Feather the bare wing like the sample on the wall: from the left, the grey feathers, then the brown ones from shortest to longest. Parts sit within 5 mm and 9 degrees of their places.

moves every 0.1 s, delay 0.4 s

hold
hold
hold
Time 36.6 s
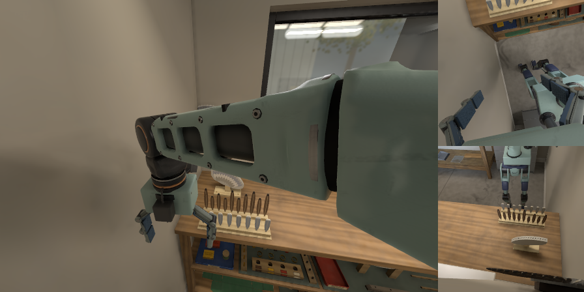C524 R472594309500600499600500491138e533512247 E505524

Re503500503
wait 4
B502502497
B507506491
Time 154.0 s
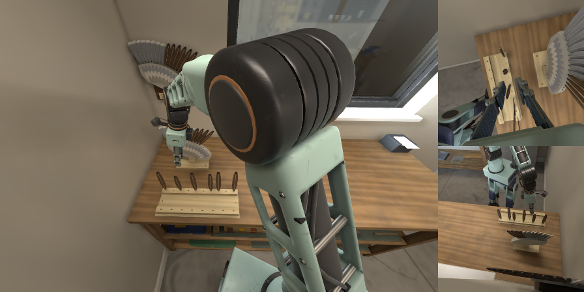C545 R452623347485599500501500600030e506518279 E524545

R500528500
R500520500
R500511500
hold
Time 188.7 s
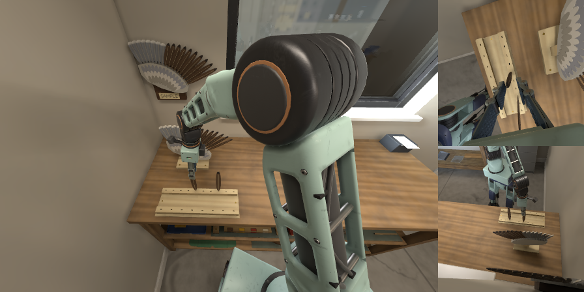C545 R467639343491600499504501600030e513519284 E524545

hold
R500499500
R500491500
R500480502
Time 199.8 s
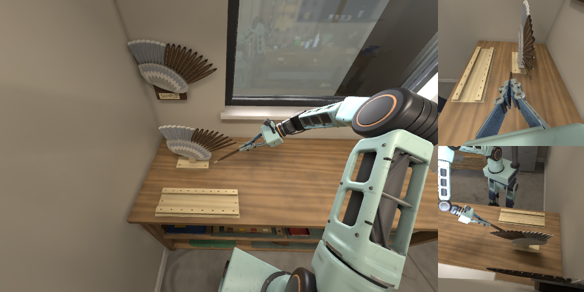C545 R528636377420559504486474596002e577544303 E524545

R489500520501499504500
R488501510
R492500504
hold
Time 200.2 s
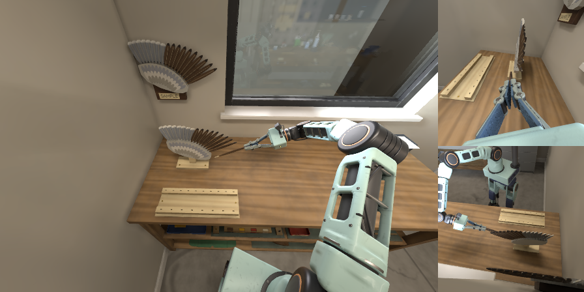C545 R534640386408540501486465593002e585567310 E524545

hold
hold
R499501500
R497502500
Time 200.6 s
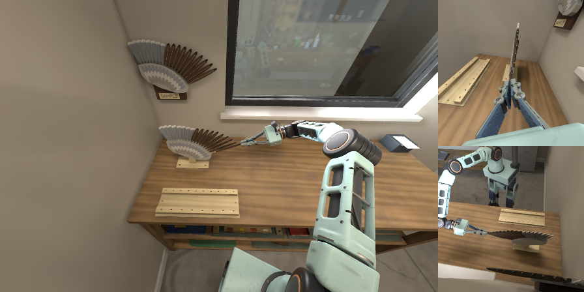C545 R531640391407536501487464592002e583574314 E524545

R495502500
R495501500
R495502501
R495503501
R496502500
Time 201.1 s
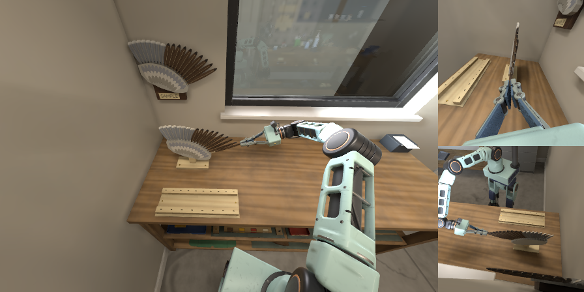C545 R530641391407536501487464592002e583573314 E524545

hold
hold
hold
R493504500
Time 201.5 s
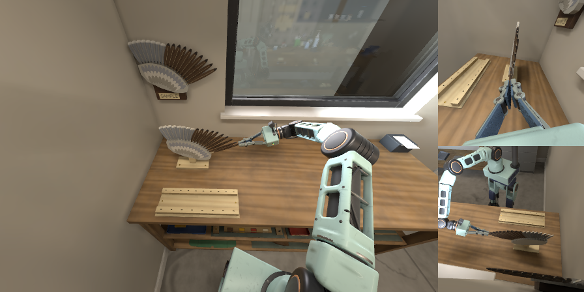C545 R528641392407536501487464592002e582574315 E524545

R486507500
R487507501
R493503501500500500524
hold
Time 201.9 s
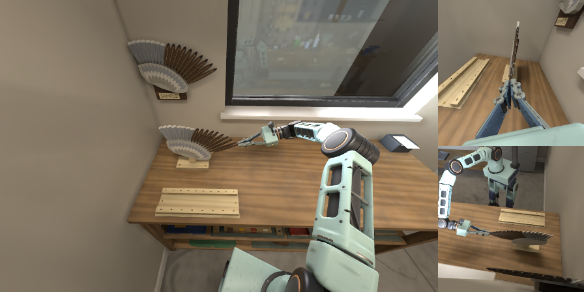C545 R527641392407536501487464592002e582573315 E524545

hold
hold
hold
hold
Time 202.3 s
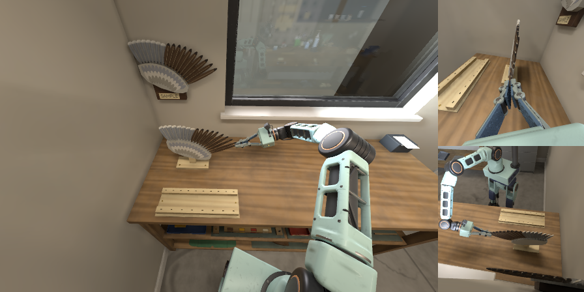C545 R523644392407536501487464592002e581574316 E524545

hold
hold
R508498500
R517496499
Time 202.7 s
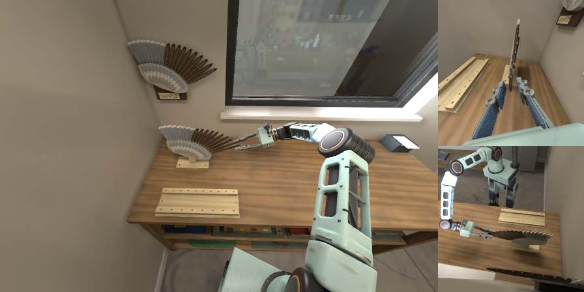C545 R522644392407536501487464592030e581574316 E524545

R524493492
R526491482e513486490
R518490468e514472483
R509488459
R507480459500499500500
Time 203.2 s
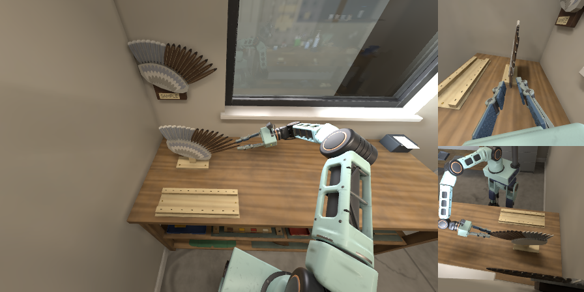C545 R527643391407536501487464592030e582574315 E524545

R510472465
R509475476
R506482485
R503491493
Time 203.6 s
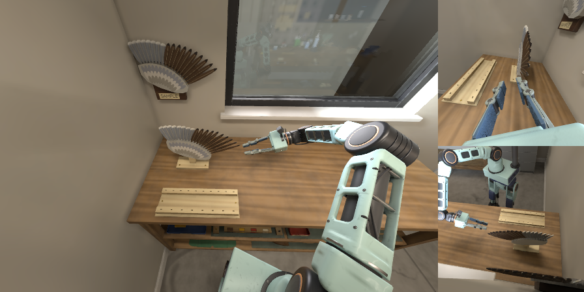C545 R534638377407536501487464592030e588563307 E524545

hold
hold
hold
hold
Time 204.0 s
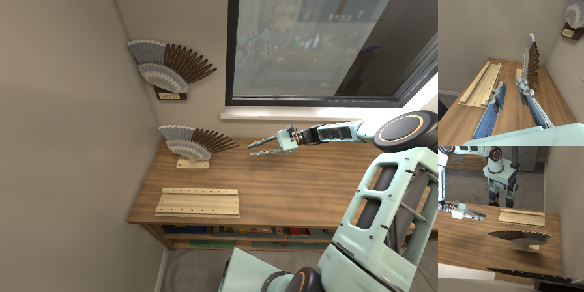C545 R537628367407536501487464592030e590550298 E524545

hold
hold
hold
hold
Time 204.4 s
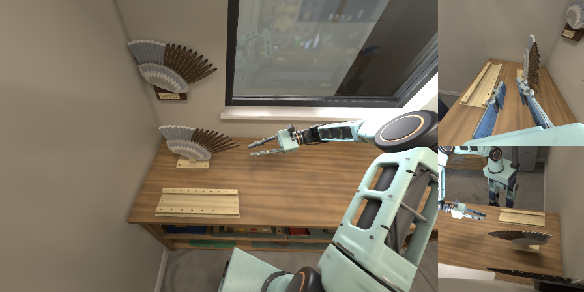C545 R537628367407536500486464592030e590550298 E524545

hold
hold
hold
hold
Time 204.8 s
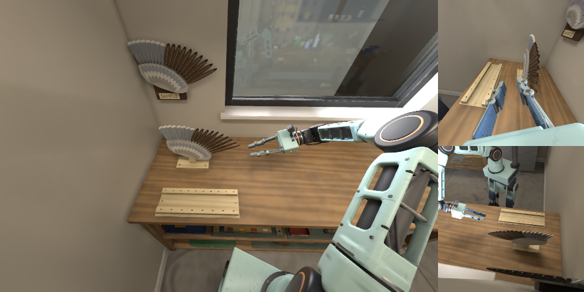C545 R537628367407536500486464592030e590550298 E524545

hold
hold
hold
hold
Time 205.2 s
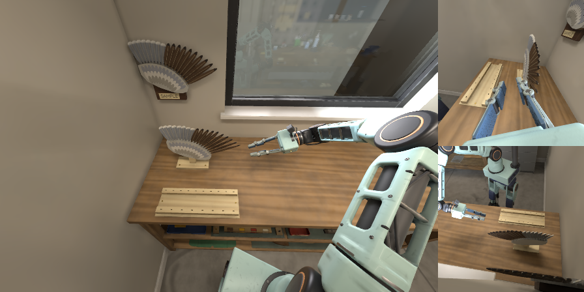C545 R537628367407536500486464592030e590550298 E524545

done
